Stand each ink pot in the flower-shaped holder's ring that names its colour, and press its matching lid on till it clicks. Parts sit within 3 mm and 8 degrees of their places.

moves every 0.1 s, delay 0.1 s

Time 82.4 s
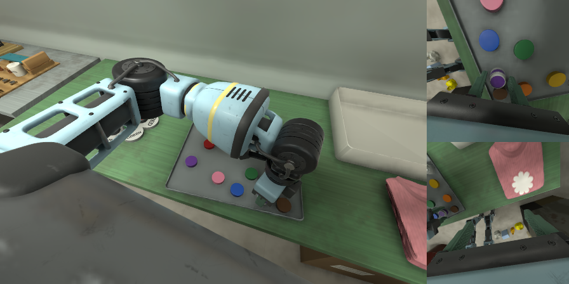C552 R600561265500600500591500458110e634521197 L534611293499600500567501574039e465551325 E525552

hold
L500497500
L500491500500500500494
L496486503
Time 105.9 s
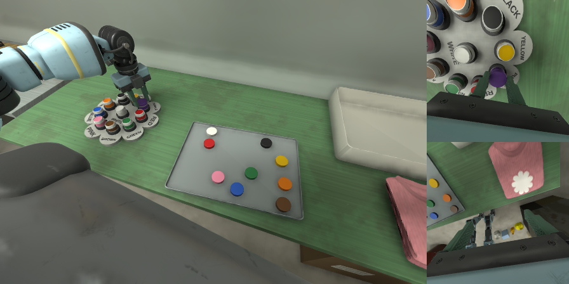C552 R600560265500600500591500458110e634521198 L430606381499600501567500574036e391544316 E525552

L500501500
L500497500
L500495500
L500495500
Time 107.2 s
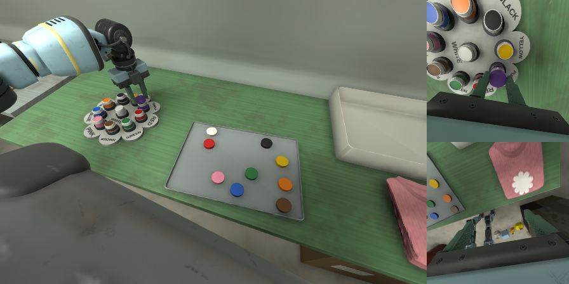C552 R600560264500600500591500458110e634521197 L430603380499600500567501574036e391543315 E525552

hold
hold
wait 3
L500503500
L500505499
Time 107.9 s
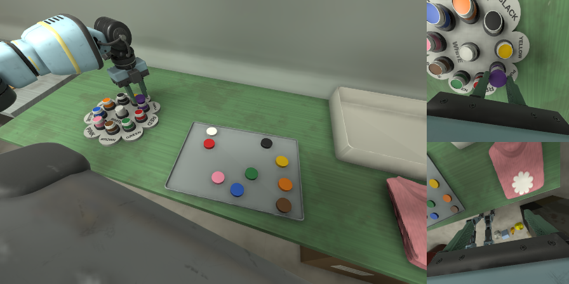C552 R600560264500600500591500458110e634521197 L430601380499600500567501574036e391542315 E525552

L500508499
L500509500
L500511500
L500511500
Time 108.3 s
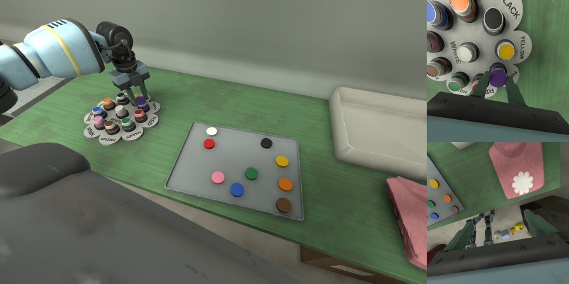C552 R600560264500600500591500458110e634521197 L430604380499600500567501574036e391543315 E525552

L500512500
L500514500
L500517500
L500519500
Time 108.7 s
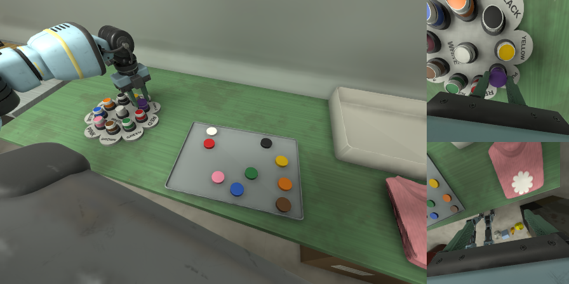C552 R600560265500600500591500458110e634521198 L430606381499600501567500574036e391544316 E525552

L499520500
hold
L499514500
L500507500
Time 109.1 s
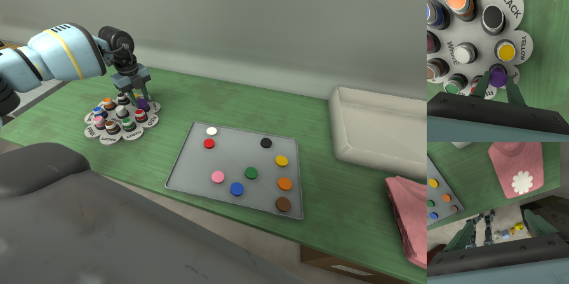C552 R600560265500600500591500458110e634521198 L430606381499600501567500574036e391544316 E525552

L500501500
L500497500
L500495500
L500494500
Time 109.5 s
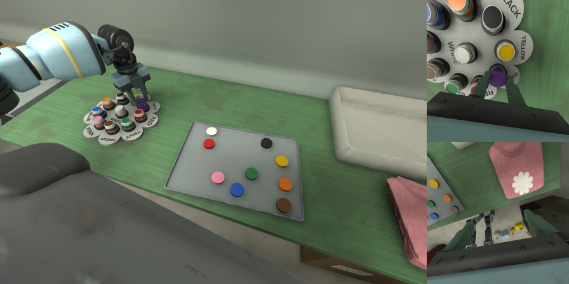C552 R600560264500600500591500458110e634521197 L430606380499600500567501574036e391544315 E525552

hold
hold
hold
L500502500
L500504500e502497502
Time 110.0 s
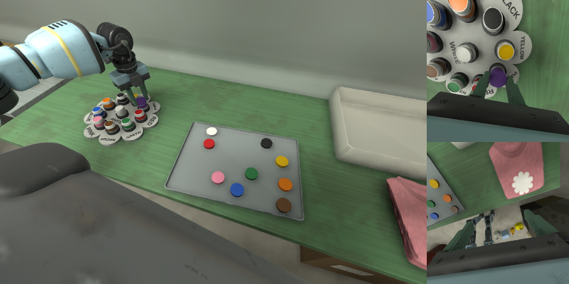C552 R600560264500600500591500458110e634521197 L430605380499600500567501574036e391544315 E525552

L500505500
L501503500500500500511
hold
L500500500
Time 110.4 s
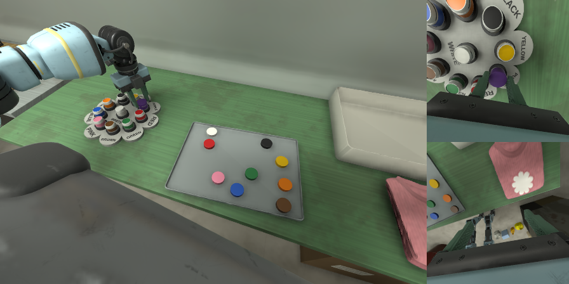C552 R600560264500600500591500458110e634521197 L430607380499600500567501574045e391543315 E525552

hold
L500499500
L500495500
L501490499
L507485496500501500500
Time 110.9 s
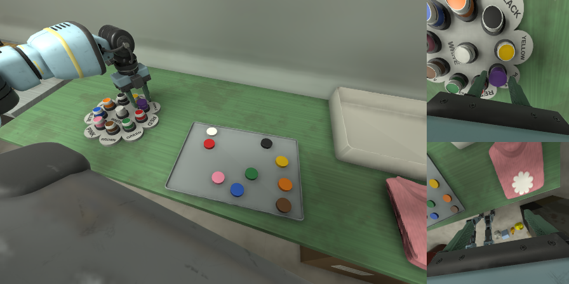C552 R600560264500600500591500458110e634521197 L430606380499600500567501574047e391543315 E525552

L516484493500502500500
L528492488500505500500
L539500483500508500500
L544505480499510500500
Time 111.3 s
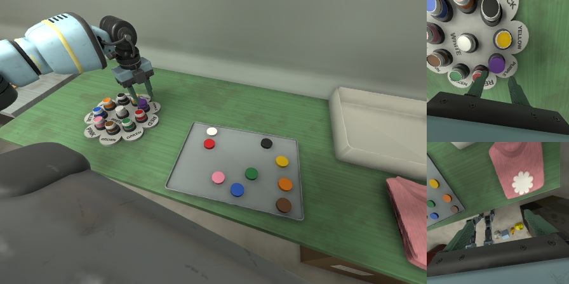C552 R600560264500600500591500458110e634521197 L437600378499600500570501572047e392542316 E525552

L546506480500512500500
L547506479500513500500
L547506479500512500500e521500511
L547506479499512500500
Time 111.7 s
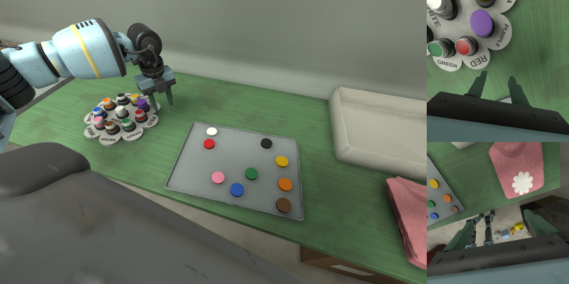C552 R600560264500600500591500458110e634521197 L456603369499600500581501559047e399543320 E525552

L547506479500513500500
L547506479500513500500
L547506479500512500500
L544507481500512500500
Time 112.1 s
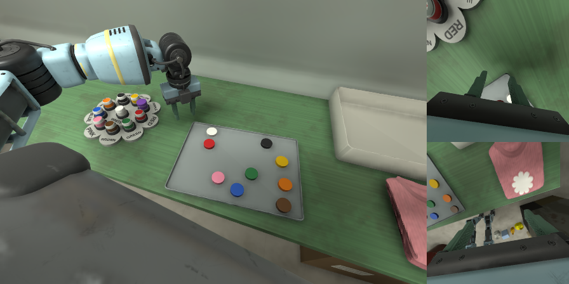C552 R600560264500600500591500458110e634521197 L474605361498600500589501545047e410544325 E525552

L539508483500512499500
L530508487500511499500
L523508490500509500500e518501503
L514506494500506500500
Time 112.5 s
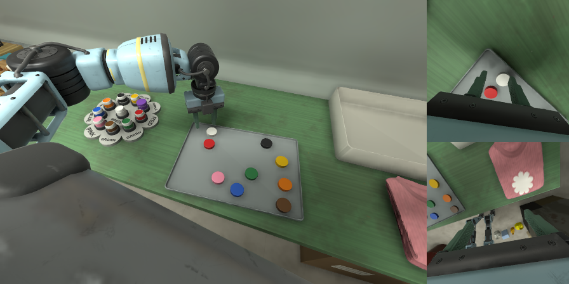C552 R600560264500600500591500458110e634521197 L493608353499600500596501526047e422546328 E525552

L508504497
L503503498499501500500
hold
hold
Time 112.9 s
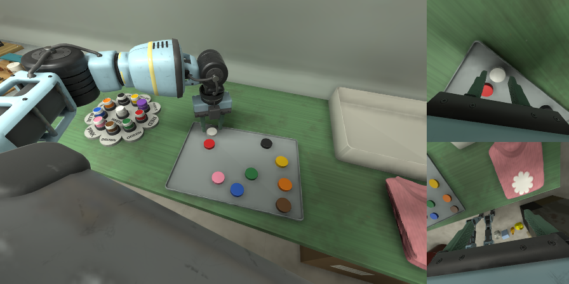C552 R600561265500600500591500458110e634521197 L498611351499600500598501521047e426547329 E525552

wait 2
L500503501
L499507500
L499511500
L500511500
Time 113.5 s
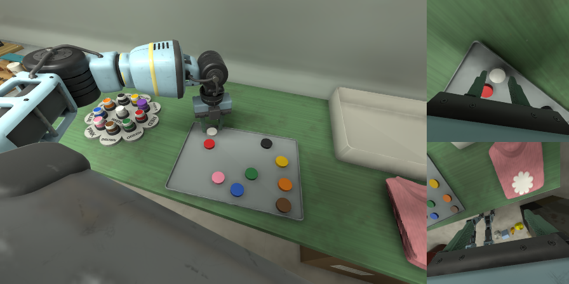C552 R600561265500600500591500458110e634521197 L498612351499600500598501521047e426547329 E525552

L500508500
L500504500
hold
hold
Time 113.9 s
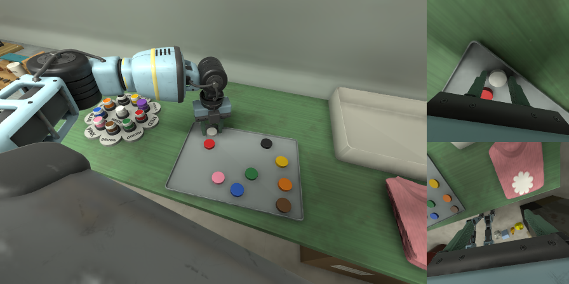C552 R600561265500600500591500458110e634521197 L498615351499600500598502521047e426549328 E525552

L500500500501500499483
hold
L500500500500500500500
hold
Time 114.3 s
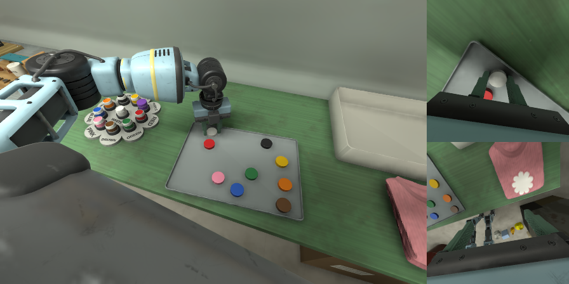C552 R600561265500600500591500458110e634521197 L498615351499600500598501521039e425549328 E525552

L500499500
L500495500500500500492
L498489500
L492483502
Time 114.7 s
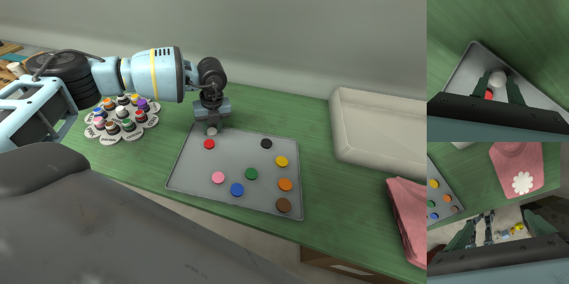C552 R600561265500600500591500458110e634521197 L498615351499600500598501521036e426549328 E525552

L483481504
L470486508
L458491511
L451494512
